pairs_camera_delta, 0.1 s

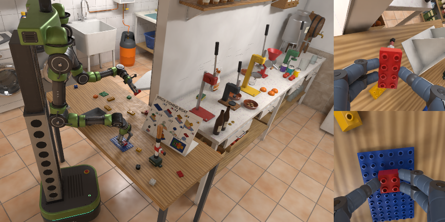R -300 220 1744, -14 83 54, -70 31 -64, 25, tips 0 -21 144, 12 21 146, -12 21 146. L -254 -163 2058, 55 80 22, 28 7 -96, 25, tips 0 21 145, 12 -21 145, -12 -21 145. Base. Camera 1259, 12 -81 -58

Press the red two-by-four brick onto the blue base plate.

R: position x=+0 y=+3 z=+3 grip=-15 thumb thumb_x=+0 thumb_y=+29 thumb_z=-14 index index_x=+0 index_y=-28 index_z=-13 middle middle_x=+0 middle_y=-27 middle_z=-12 | L: position x=+0 y=+0 z=+0 grip=-15 thumb thumb_x=+0 thumb_y=-28 thumb_z=-13 index index_x=+0 index_y=+26 index_z=-11 middle middle_x=+0 middle_y=+26 middle_z=-11 | base forward=+0 left=+0 turn_left=+0.0
